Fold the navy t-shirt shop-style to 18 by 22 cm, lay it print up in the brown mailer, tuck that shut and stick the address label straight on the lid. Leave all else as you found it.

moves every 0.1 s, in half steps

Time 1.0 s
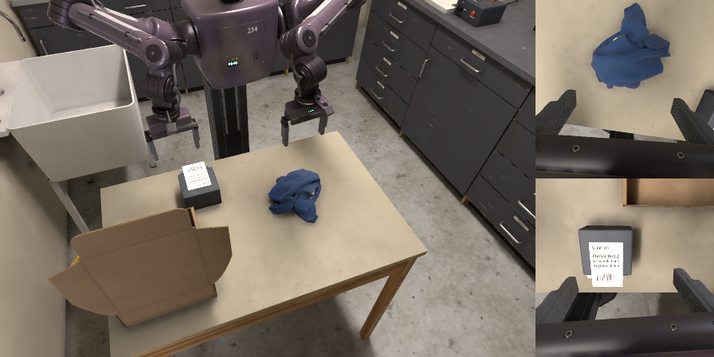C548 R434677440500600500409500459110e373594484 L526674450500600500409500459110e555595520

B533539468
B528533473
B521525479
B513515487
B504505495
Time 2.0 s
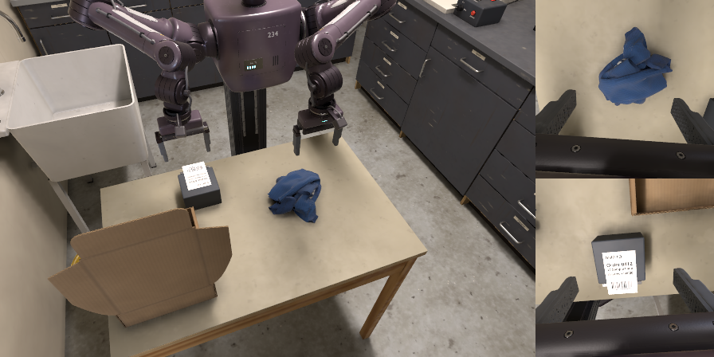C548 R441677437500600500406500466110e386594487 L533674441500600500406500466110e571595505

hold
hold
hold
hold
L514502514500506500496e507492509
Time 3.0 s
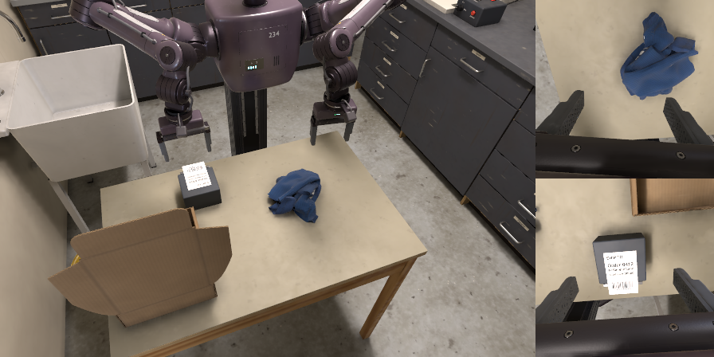C548 R441677437500600500406500466110e387594487 L545677453500600500401500485086e582592515

L551512554500524500500e546502545
L551512554500524500493e543504545
L552512556500524500500e542506546
L552510556500522500494e540508547
L549510553500522500500e535510547
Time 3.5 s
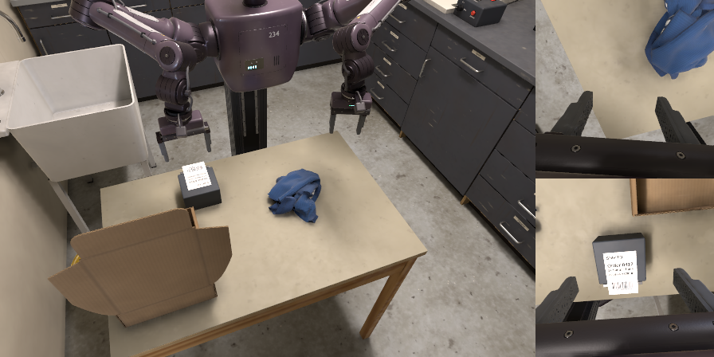C548 R441677437500600500406500467110e386594487 L559681468500600499400500507072e595593530

L545510546502520499500e528510542
L531508536502514499500e520508528
L519504523500508500500e512506518
L510502513500504500500
L504500505500502500497
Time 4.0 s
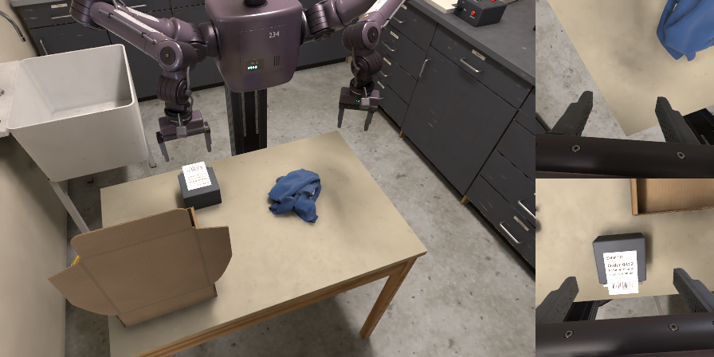C548 R441677437500600500406500467110e387594487 L566683474500600500402500518072e601595538

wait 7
L501498504
hold
hold
hold
hold
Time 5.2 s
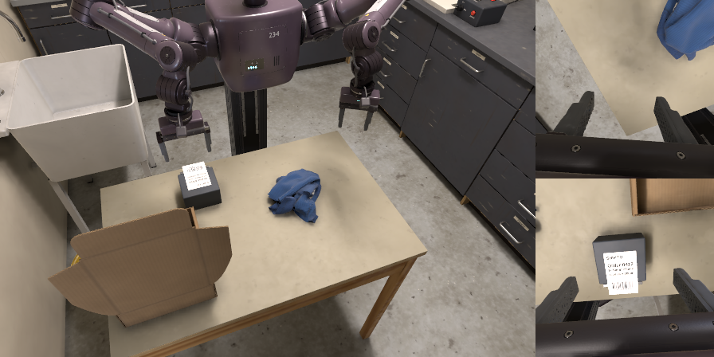C548 R441677437500600500406500467110e387594487 L566682474500600500402500518069e601596539

R498498501
R494500499500500497500
R490500497498500494500
R485502497497498492500
R481504495498498491500e479516512
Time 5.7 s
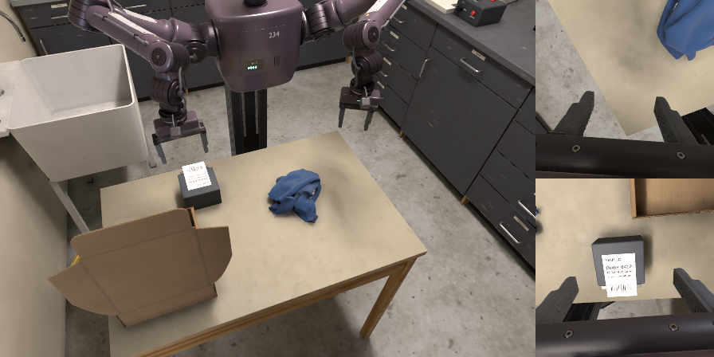C548 R439678436505600499406504466110e383597489 L566682474500600500402500518069e601596539

R481506492498498488500e477518513
R481508492497496487500e473528514
R482512494496494485500e468538515
R485516494496494482500e467544516
R489522493497492480500e469552512
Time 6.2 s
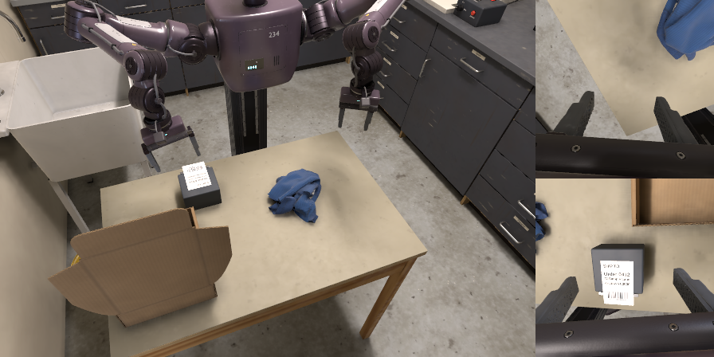C548 R434682433520598497410517461110e375606493 L566682474500600500402500518069e601595539

R496528495495488478500e469560512
R508532497494484477500e472566510
R519536498491482476500
R533540499491478476500
R550542501492474473500e491582489
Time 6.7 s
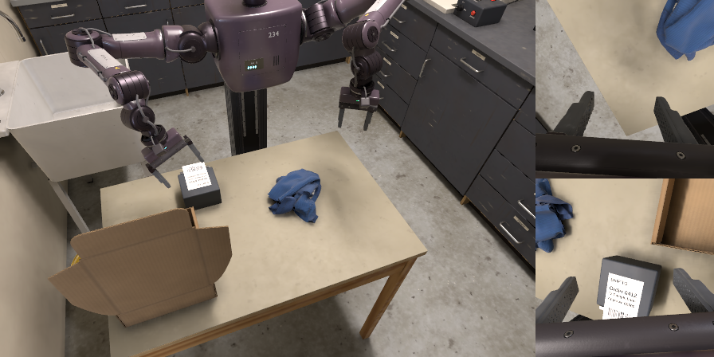C548 R439692432543590497424534444110e367626495 L566682474500600500402500518069e601595539

R568542505490470472500
R582536507492470473500e512592470
R583530511499476476500e521586463
R590520510501480476500e529572456
R594516515502480480500e537558450
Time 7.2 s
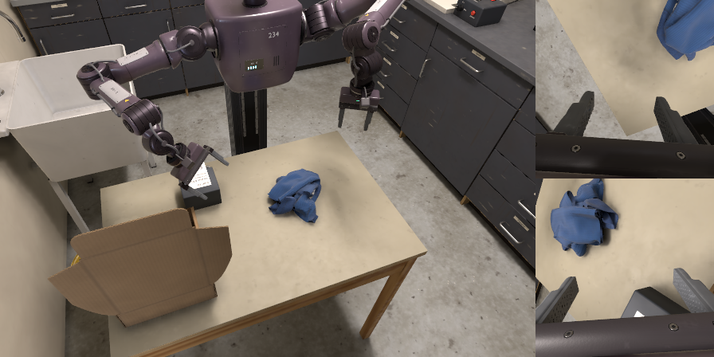C548 R462701433563577508450548428110e371648488 L566682474500600500402500518069e601596539

R599510518502476483500e546550443
R604506522502474486500e554542439
R605504526500470487500e560532437
R603502530497468492500e564518436
R599500534495466497500e570502434
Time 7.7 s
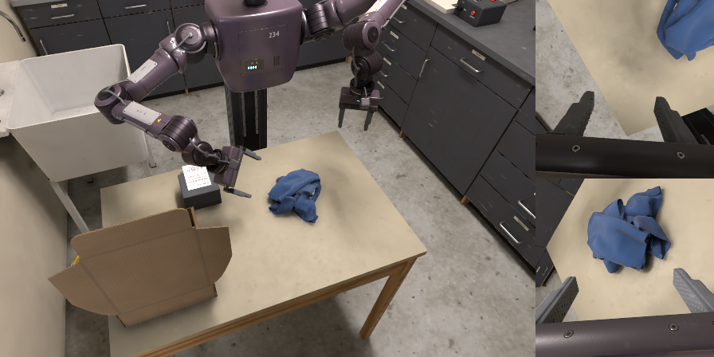C548 R491703440566570527478552417110e386657471 L566682474500600500402500518069e601595539

R590498536492466499500e573488434
R580500536488466504500e574480442
R570502534486466508500e579468442
R559504530485466510500e579456448
R546506522482468512500e573454460
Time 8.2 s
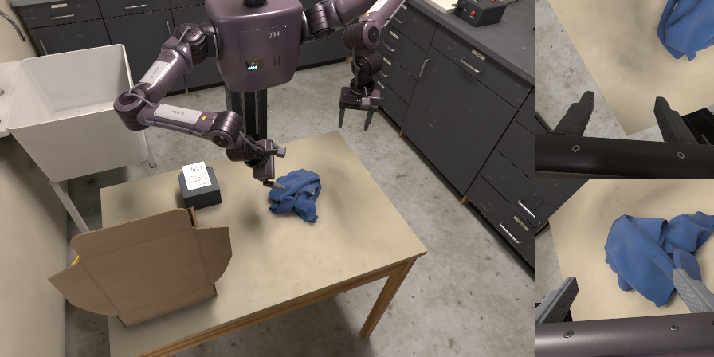C548 R511704448551578538505541409110e406650455 L566682474500600500402500518069e601595539

R534508517478470515500e571448467 L500498503
R523510507478472517500e573440470
R513508497479476519500e568436476
R505506491477478519500e561436487
R498504481475480520500e555438492
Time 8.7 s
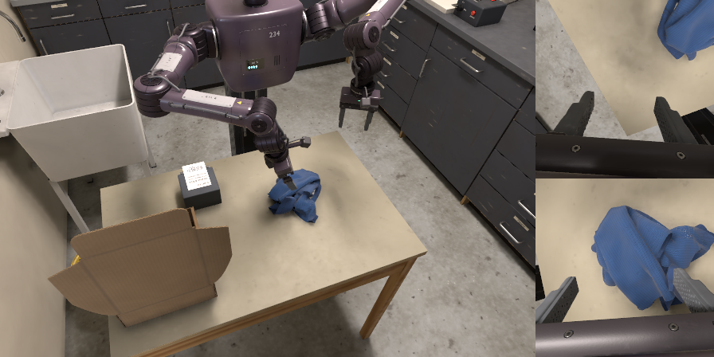C548 R516707448527592529522523405110e424634449 L566682474500600500402500518069e601595539

R492500473477484519500e556440499
R488496469477486519500e549440504
R487494467478488517500e545444508
R485492466480490516500e540454509
R484490467481492515500e533462509
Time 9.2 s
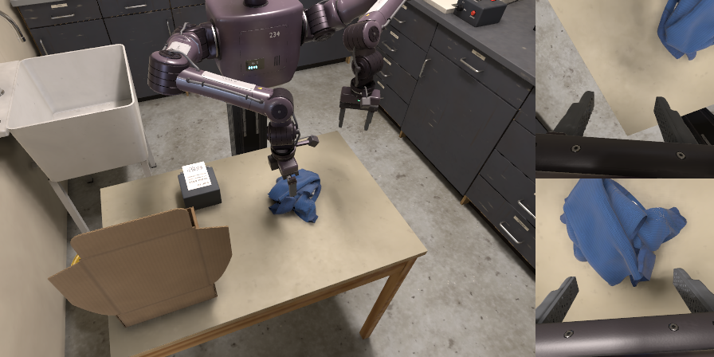C548 R513705438509599511531508405110e436618450 L566682474500600500402500518069e601595539

R485488471484494512500e529466510
R486488476485496510500e524468511
R488488479488496507500e520476509
R490490485492498506500e515486506
R493494491495498504500
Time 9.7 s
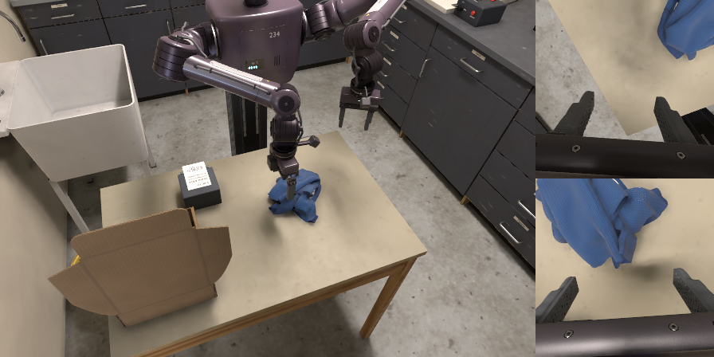C548 R510703432500600501534500406110e441610453 L566682475500600500402500518069e601595539

hold
R497498500
hold
hold
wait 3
R497498505
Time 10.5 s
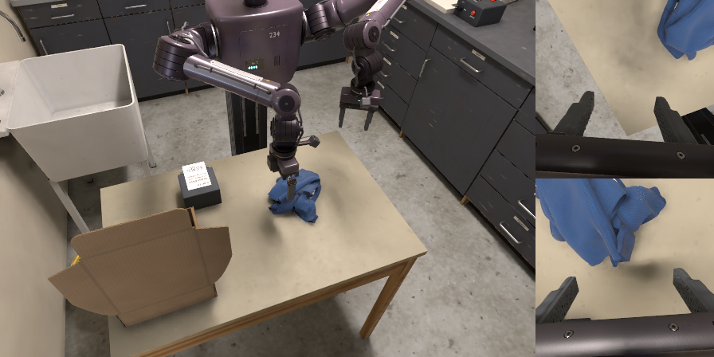C548 R509703431500600500534500406110e441610453 L566682474500600500402500518069e601595539

hold
hold
R498500501500500500487
R502508503
R508516504500500500462
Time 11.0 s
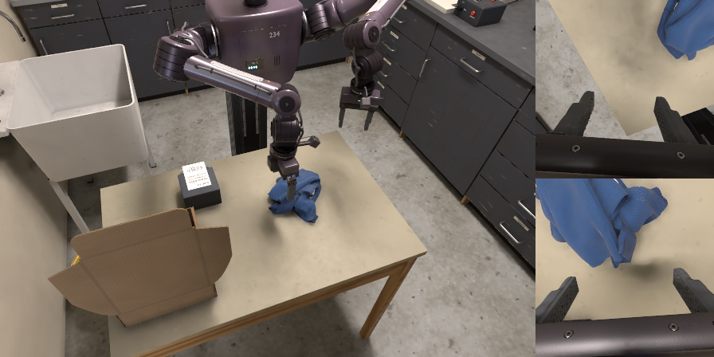C548 R510704432500600500534500406110e442610453 L566682474500600500402500518069e601595539

R514524504
R517532505498500501460
R514536504498500501460
R511536504499502498460
R505542503499502498465
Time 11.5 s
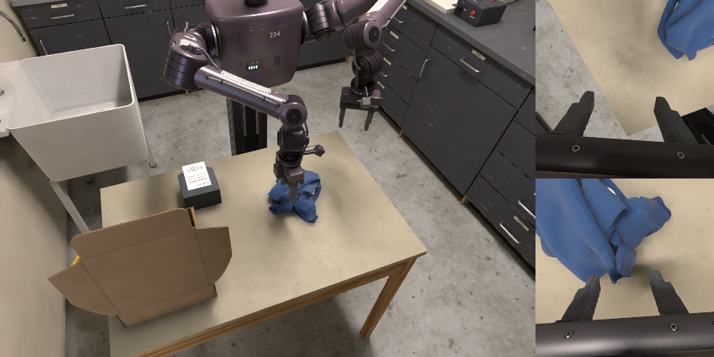C548 R514713433500600500534500406050e447616452 L566682474500600500402500518069e601595539

R502548503500500500476
R501548502
R503544500e516522498
R501534502
R498522501
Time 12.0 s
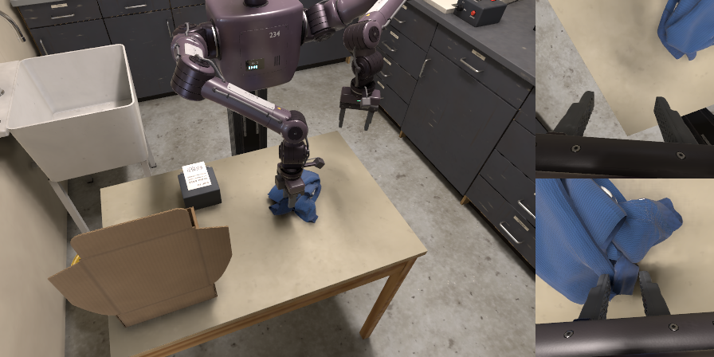C548 R515725433499600500534500406033e451622451 L566682474500600500402500518069e601595539

R496510501
hold
hold
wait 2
R497504500500500500493
R495508497500500500486
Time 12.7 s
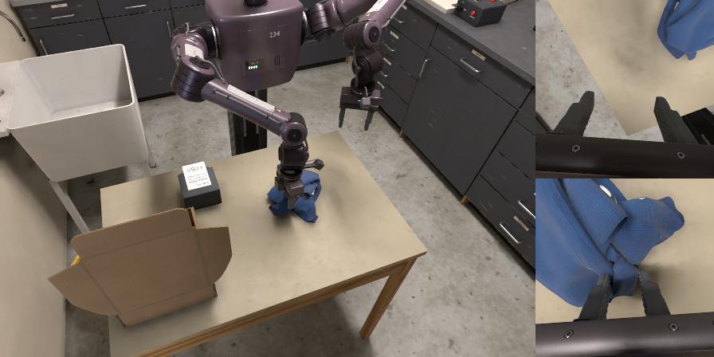C548 R515727432499600500534500406033e451623450 L566682475500600500402500518069e601595539

R495506497
R497502500
hold
hold
R498498501499500498494
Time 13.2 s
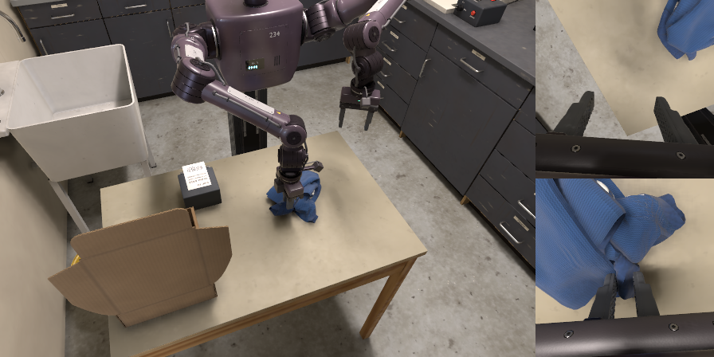C548 R515728432499600500534500406019e451624450 L566682474500600500402500518069e601595539

hold
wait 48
R498498501500500500495
hold
hold
R497498500500500500504
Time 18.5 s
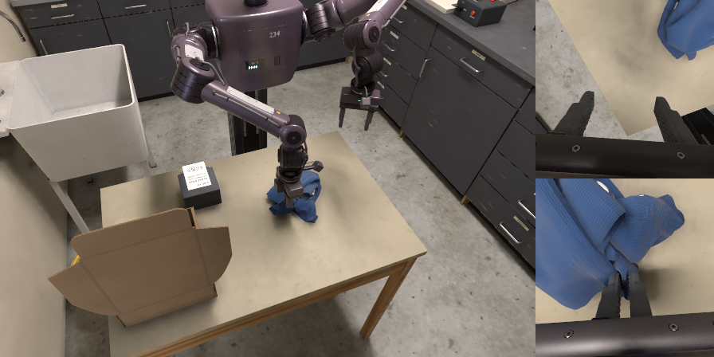C548 R515728432500600500534500406006e450624450 L566682474500600500402500518069e601595539

hold
hold
R497500502500500500495
hold
hold
R498498501
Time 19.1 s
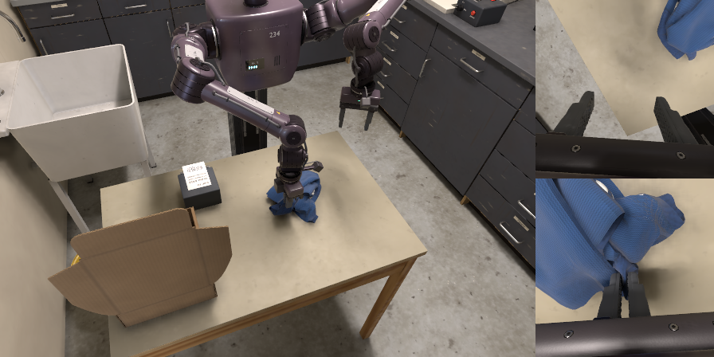C548 R514728432500600500534500406007e451624450 L566682474500600500402500518069e601595539

hold
hold
hold
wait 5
R496486498
R493472495
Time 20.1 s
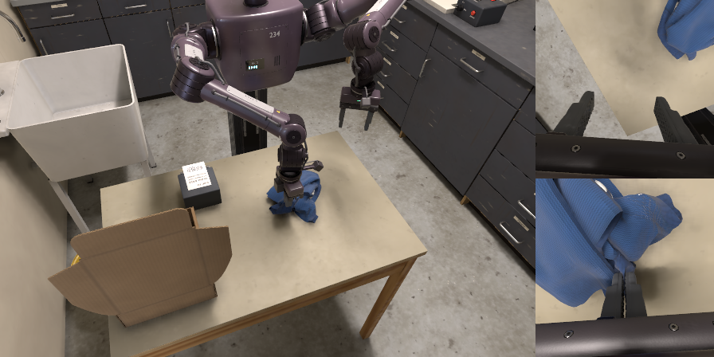C548 R514726431500600500534500406002e450623450 L566682474500600500402500518069e601595539

R488460489
R484452482
R480450475
R478454469
R478458466
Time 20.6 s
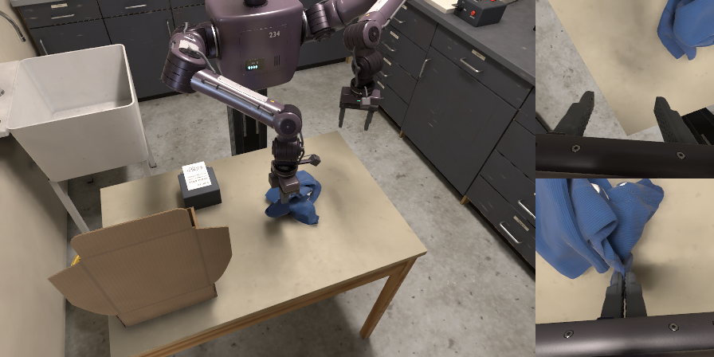C548 R510713424500600500534500406002e446617451 L566682474500600500402500518069e601595539

R477460462e495478507
R476464463
R478468466
R483478475
R489486483
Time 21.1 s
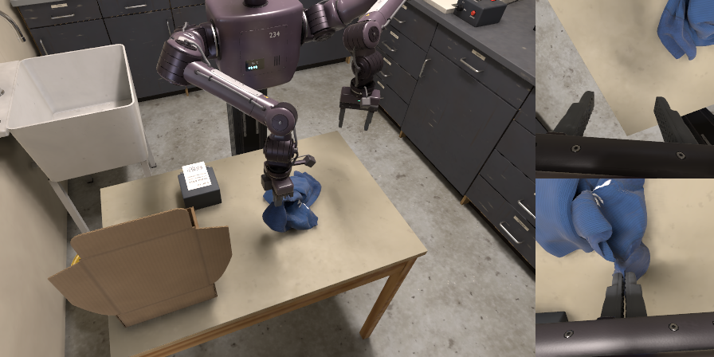C548 R505705415500600500534500406002e444612452 L566682474500600500402500518069e601595539

R494494492
hold
hold
R498498504
hold
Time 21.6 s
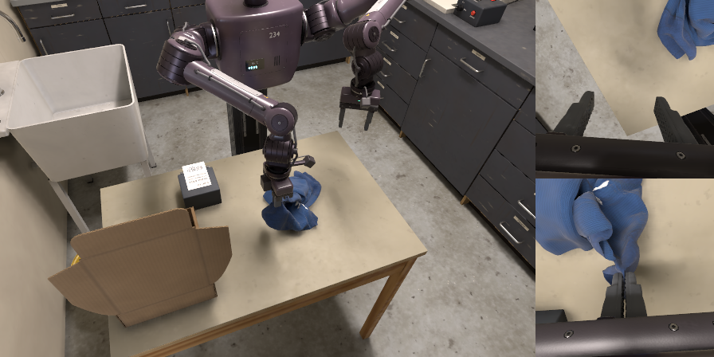C548 R505705415500600500534500406002e444612452 L566682474500600500402500518069e601595539

hold
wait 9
R501482504496500498500
R505464506492500496500
R510444510488500494500
R512430511485500494500
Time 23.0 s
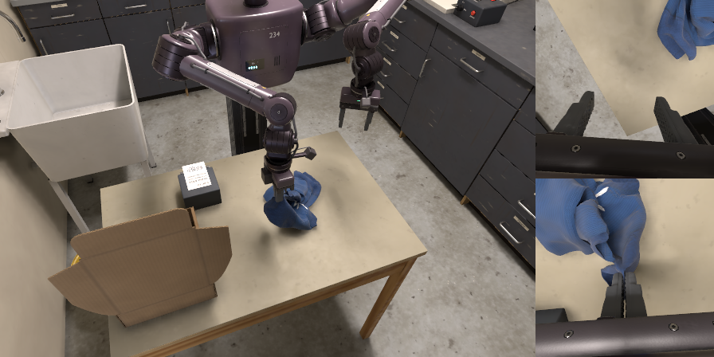C548 R506698416502600494534494406002e441608454 L566682474500600500402500518069e601595539

R512422511483500495500e487458518
R512424511483500495500e491460520
R513424510485500494500e492464519
R513424510485500494500e493466521
R512422511486500496500e497454528
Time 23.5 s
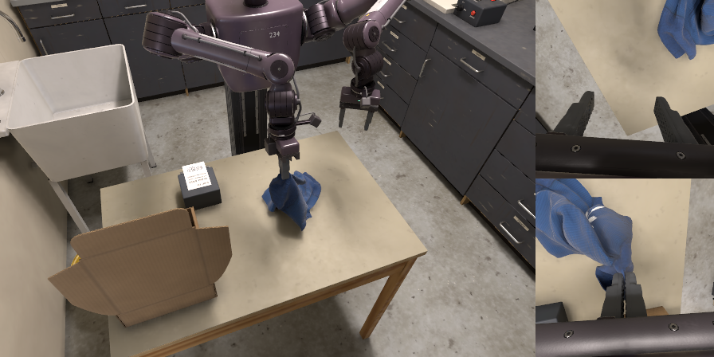C548 R510677418507598479533478408002e436597459 L566682474500600500402500518069e601595539

R510422510486500496500e501452533
R510422510486498496500e498462530
R510424510486500496500e498468527
R510422510484500492500e497460535
R509422508481500492500e496458539
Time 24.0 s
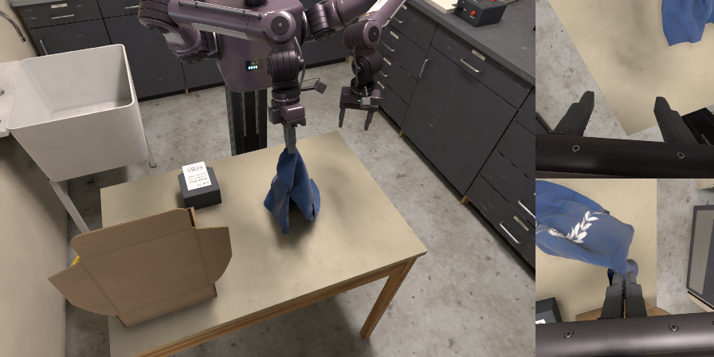C548 R514656420512593466532464412002e435585469 L566682474500600500402500518069e601595539

R509420508479500493500e495466535
R509420508478500492500e495474529
R509420505478500492500e494478528
R508420504481500492500e497478528
R508420507481500492500
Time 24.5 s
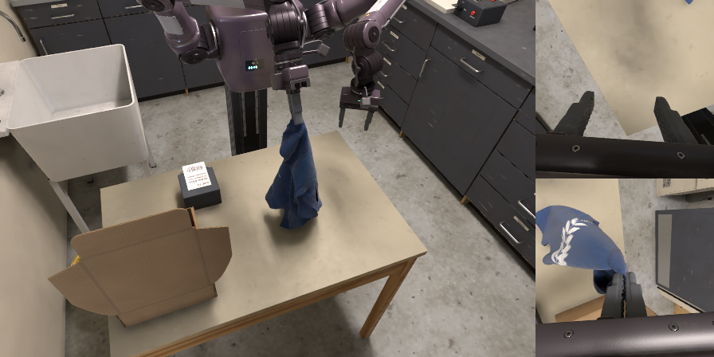C548 R517634422518584449528446421002e432577478 L566682474500600500402500518069e601595539

R509420508479500493500
R508420507481500495500
R508420507482500494500
R508420507481500492500
R506418508481500492500e505482532
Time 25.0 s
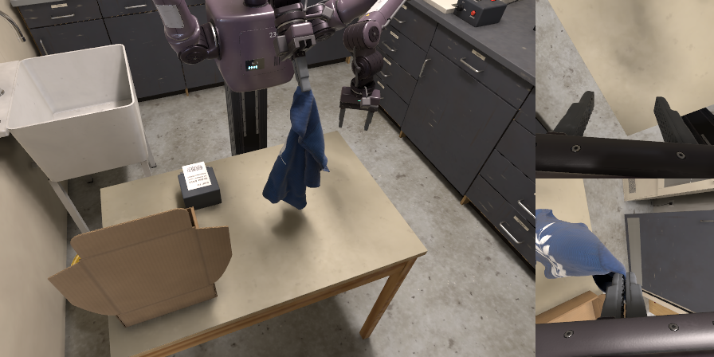C548 R520612423523572435525431432002e432572486 L566682475500600500402500518069e601595539

R506420508482500494500e506482533
R506420508482500494500e510486528
R505424506485500494500e509488524
R504432505486500496500
R502448503489500496500
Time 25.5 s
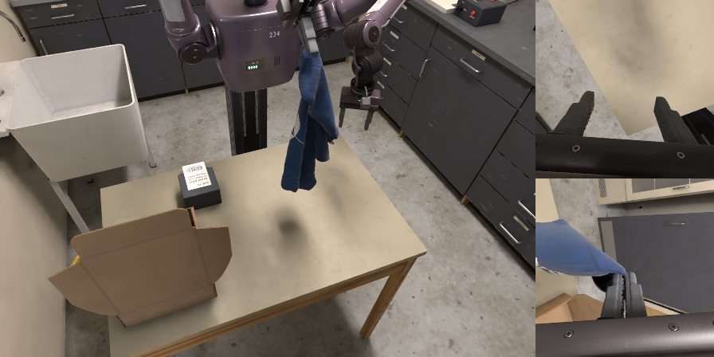C548 R522591425527561425521420443002e433568494 L566682475500600500402500518069e601595539

R501466504492500496500
hold
R497494502
hold
hold
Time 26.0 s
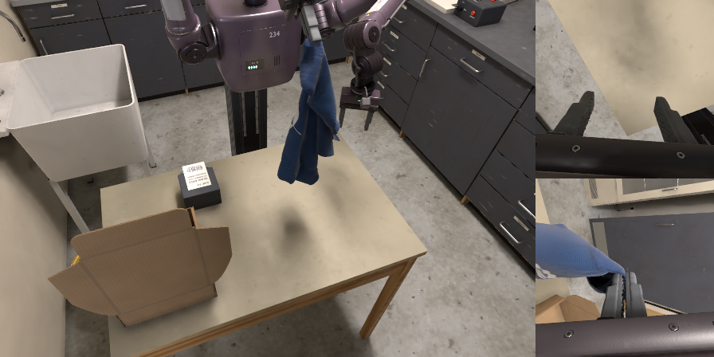C548 R523587425528558423519418446002e434567495 L566682474500600500402500518069e601595539

hold
hold
hold
hold
hold
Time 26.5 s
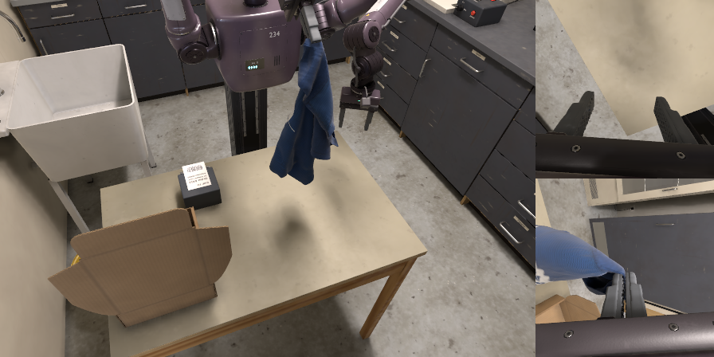C548 R523587425528558423520418446002e434567495 L566682475500600500402500518069e601595539

hold
hold
hold
hold
hold
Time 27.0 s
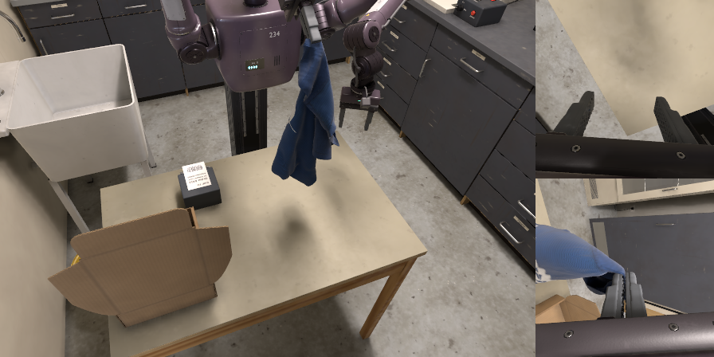C548 R523587425528558423520418446002e434567495 L566682474500600500402500518069e601595539

hold
hold
hold
hold
hold
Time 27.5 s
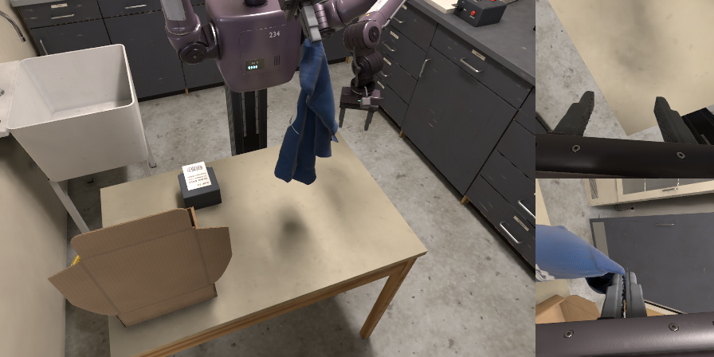C548 R523587425528558423520418446002e434567495 L566682474500600500402500518069e601595539

hold
hold
hold
hold
hold
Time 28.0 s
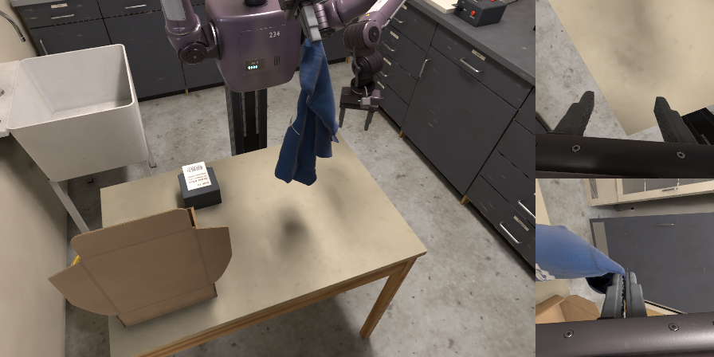C548 R523587425528558423520418446002e434567495 L566682474500600500402500518069e601595539

hold
hold
hold
hold
hold
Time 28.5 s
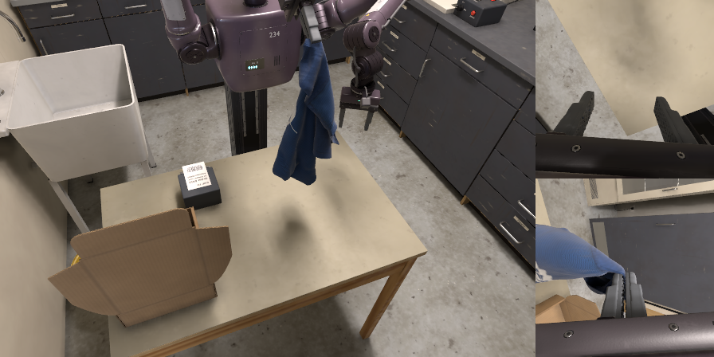C548 R523587425528558423520418446002e434567495 L566682474500600500402500518069e601595539

hold
hold
L499502496494502502500
L498506488488506504500
L498510484481508508500
